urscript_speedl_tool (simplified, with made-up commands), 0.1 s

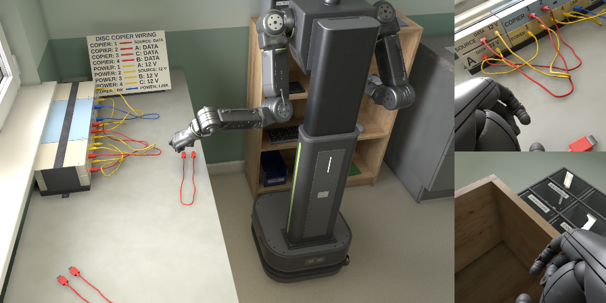R 422 846 1758, -43 49 76, -46 -84 28, 13, tips 14 21 90, 14 57 91, 6 37 62, -9 34 55, -18 32 51. L -160 905 1183, -4 94 34, 99 0 10, 13, tips 14 -21 91, 14 -57 92, 5 -37 62, -8 -34 56, -18 -33 50. Base. Camera 1783, 0 62 79, 100 -1 0

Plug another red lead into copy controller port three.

right: speedl(in_tool([0.000, 0.000, 0.000, 0.00, 0.00, 0.00]), a=5)
right: rq_move(213)
right: set_thumb([0.000, 0.000, 0.000])
right: set_index([0.000, 0.000, 0.000])
right: set_middle([0.000, 0.000, 0.000])
right: set_ring([0.000, 0.000, 0.000])
right: set_little([0.000, 0.000, 0.000])
left: speedl(in_tool([0.005, -0.001, 0.101, 0.00, 0.00, 0.00]), a=5)
left: rq_move(217)
left: set_thumb([0.000, -0.011, 0.000])
left: set_index([0.000, 0.000, 0.000])
left: set_middle([0.000, 0.000, 0.000])
left: set_ring([0.000, 0.000, 0.000])
left: set_little([0.000, 0.000, 0.000])
set_base([0.000, 0.000, 0.00])
